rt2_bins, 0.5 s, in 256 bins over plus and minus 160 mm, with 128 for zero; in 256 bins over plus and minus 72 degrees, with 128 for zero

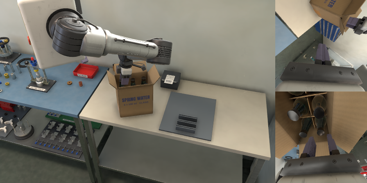R 307 79 1125, -14 3 -99, -16 -99 -1, 36. L 145 344 1137, 21 -78 -59, 32 -52 79, 0. Base. Camera -31 -1027 2039, 27 71 -66, 93 -37 -3

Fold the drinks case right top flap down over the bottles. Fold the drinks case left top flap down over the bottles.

0 164 120 161 129 124 170 1 142 85 137 150 90 124 255 128 128 128
